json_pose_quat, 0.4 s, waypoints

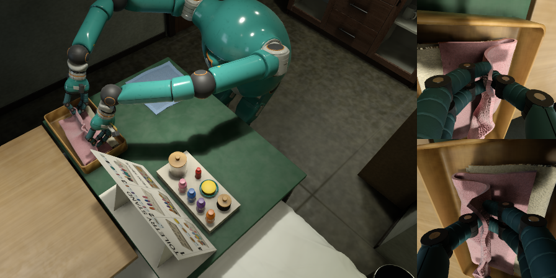R 731 -215 74, 41 12 -90, -91 7 -40, 0, tips 0 -7 146, 12 3 147, -12 4 147. L 751 -28 75, 41 -13 -90, 91 4 41, 0, tips 0 8 145, 12 -3 146, -12 -3 147. Base. Camera 942 719 1057, -43 -40 -81, -73 68 5
{"right": {"position": [0.731, -0.215, 0.074], "rotation": [0.195, -0.674, 0.706, -0.098], "gripper": 0.000, "thumb": [0.000, -0.007, 0.146], "index": [0.012, 0.003, 0.147], "middle": [-0.012, 0.004, 0.147]}, "left": {"position": [0.751, -0.028, 0.075], "rotation": [0.198, 0.687, 0.692, 0.100], "gripper": 0.000, "thumb": [0.000, 0.008, 0.145], "index": [0.012, -0.003, 0.146], "middle": [-0.012, -0.003, 0.147]}, "base": [0.000, 0.000, 0.000]}

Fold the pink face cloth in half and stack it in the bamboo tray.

{"right": {"position": [0.721, -0.215, 0.061], "rotation": [0.175, -0.679, 0.709, -0.079], "thumb": [0.000, 0.016, 0.134], "index": [0.012, -0.015, 0.138], "middle": [-0.012, -0.015, 0.138]}, "left": {"position": [0.741, -0.028, 0.062], "rotation": [0.176, 0.693, 0.695, 0.079], "thumb": [0.000, -0.014, 0.133], "index": [0.012, 0.013, 0.138], "middle": [-0.012, 0.015, 0.137]}}
